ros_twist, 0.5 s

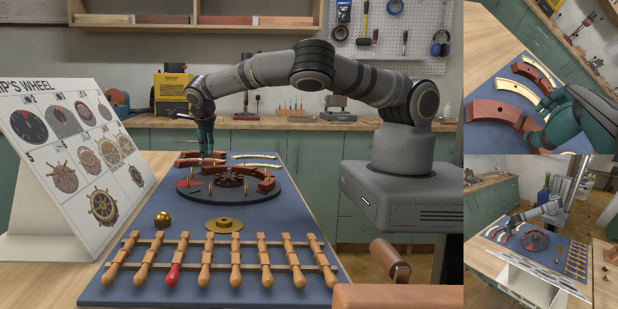R 543 -211 49, 0 0 -100, -17 -99 0, 35, tips 13 16 104, 18 63 106, 3 63 105. Base. Camera 450 808 268, 1 -98 -21, -100 -2 1

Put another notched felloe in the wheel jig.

twist: {linear: {x: -0.002, y: 0.000, z: -0.035}, angular: {x: 0.00, y: 0.00, z: 0.00}}
gripper: {position: 0.035}
thumb: {thumb_x: 0.000, thumb_y: 0.000, thumb_z: 0.000}
index: {index_x: 0.000, index_y: 0.000, index_z: 0.000}
middle: {middle_x: 0.000, middle_y: 0.000, middle_z: 0.000}
cmd_vel: {linear: {x: 0.000, y: 0.000}, angular: {z: 0.000}}
